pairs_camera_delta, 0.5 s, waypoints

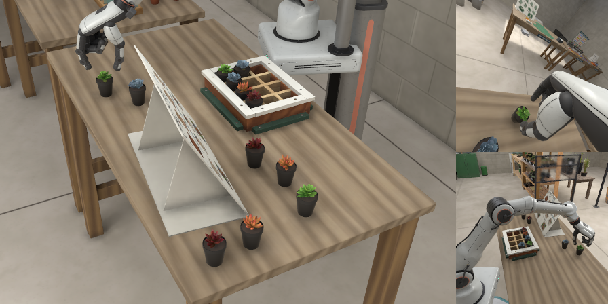R -373 -261 1690, -2 80 60, -100 -4 2, 41, tips 21 24 177, 21 109 178, 9 62 105, -14 57 94, -30 55 84. Base. Camera 914, 1 -80 -60

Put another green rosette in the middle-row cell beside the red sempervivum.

position x=+0 y=+27 z=+18 rotation rx=+0.0 ry=+0.0 rz=+0.0 grip=-16 thumb thumb_x=+0 thumb_y=+11 thumb_z=+0 index index_x=+0 index_y=-11 index_z=+0 middle middle_x=+0 middle_y=+0 middle_z=+0 ring ring_x=+0 ring_y=+0 ring_z=+0 little little_x=+0 little_y=+0 little_z=+0 | base forward=+0 left=+0 turn_left=+0.0
